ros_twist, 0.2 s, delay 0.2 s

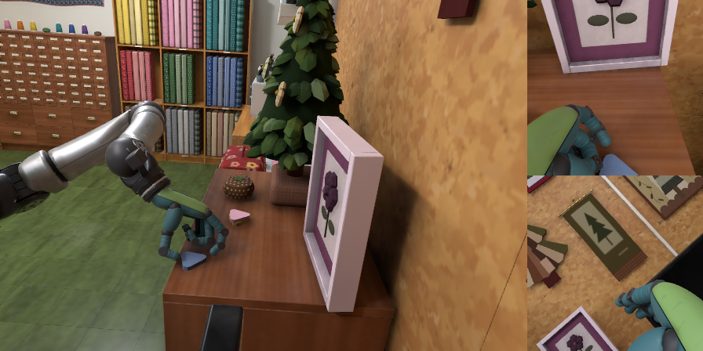R 420 -117 188, 34 94 2, 89 -33 31, 96, tips 15 -12 123, 21 106 124, 4 106 125, -13 107 122, -28 104 102. L 594 206 10, 38 -37 -84, -71 -71 0, 34, tips 15 -13 110, 15 -81 111, 6 -44 74, -10 -41 66, -22 -39 60. Camera 927 -227 397, -40 83 -38, 89 45 6

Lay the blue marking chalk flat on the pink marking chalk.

right_twist: {linear: {x: 0.000, y: 0.000, z: 0.000}, angular: {x: 0.00, y: 0.00, z: 0.00}}
right_gripper: {position: 0.096}
right_thumb: {thumb_x: 0.000, thumb_y: 0.000, thumb_z: 0.000}
right_index: {index_x: 0.000, index_y: 0.000, index_z: 0.000}
right_middle: {middle_x: 0.000, middle_y: 0.000, middle_z: 0.000}
right_ring: {ring_x: 0.000, ring_y: 0.000, ring_z: 0.000}
right_little: {little_x: 0.000, little_y: 0.000, little_z: 0.000}
left_twist: {linear: {x: 0.001, y: 0.004, z: -0.019}, angular: {x: 0.00, y: 0.00, z: 0.00}}
left_gripper: {position: 0.034}
left_thumb: {thumb_x: 0.000, thumb_y: 0.000, thumb_z: 0.000}
left_index: {index_x: 0.000, index_y: 0.000, index_z: 0.000}
left_middle: {middle_x: 0.000, middle_y: 0.000, middle_z: 0.000}
left_ring: {ring_x: 0.000, ring_y: 0.000, ring_z: 0.000}
left_little: {little_x: 0.000, little_y: 0.000, little_z: 0.000}
